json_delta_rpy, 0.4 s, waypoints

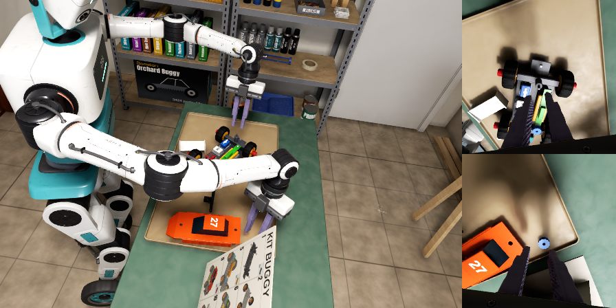R 553 -381 72, -18 -17 -97, 62 -78 2, 33. L 571 36 133, -11 -23 -97, 90 -43 0, 22. Base. Camera 334 -836 901, 17 67 -72, 98 -15 9

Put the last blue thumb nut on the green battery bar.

{"right": {"position": {"x": 3.2, "y": -10.3, "z": -8.0}, "rotation": {"roll": 0.5, "pitch": 1.3, "yaw": 5.7}}, "left": {"position": {"x": -0.1, "y": 0.2, "z": 0.1}, "rotation": {"roll": 0.0, "pitch": 0.0, "yaw": -0.1}}}
